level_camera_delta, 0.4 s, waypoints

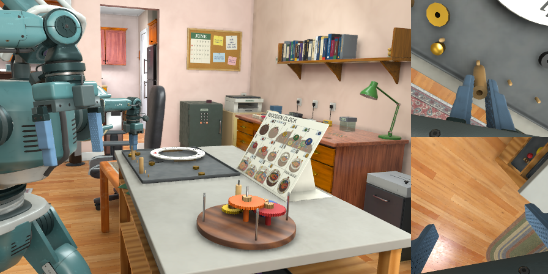R -225 142 617, 12 99 -4, 36 0 93, 110. L -335 357 1676, 0 100 0, 66 0 -75, 16. Base. Camera 424, 0 17 98, 100 -3 0

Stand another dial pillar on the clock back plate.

R500500500 L523442465500500500484 B500500500
